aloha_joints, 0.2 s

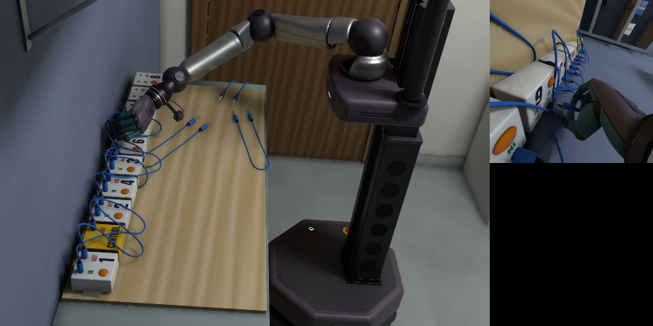R joints 28 100 81 72 -52 9 -121, 762 230 110, 89 20 -42, -20 98 3, 2, tips 18 34 106, 19 58 108, 6 45 62, -10 43 56, -22 42 51. Torso joints 789. Base. Camera 455 1613 1111, -4 -79 -61, -100 -1 7
[0.494, 1.753, 1.409, 1.249, -0.901, 0.162, -2.110, 0.02, 0.018, 0.034, 0.106, 0.019, 0.058, 0.108, 0.006, 0.045, 0.062, -0.010, 0.043, 0.056, -0.022, 0.042, 0.051, 0.789, 0.000, 0.000, 0.000]

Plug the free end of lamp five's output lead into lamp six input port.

[0.490, 1.751, 1.398, 1.246, -0.907, 0.154, -2.110, 0.00, 0.019, 0.041, 0.104, 0.020, 0.051, 0.104, 0.006, 0.045, 0.062, -0.010, 0.043, 0.056, -0.022, 0.042, 0.051, 0.789, 0.000, 0.000, 0.000]
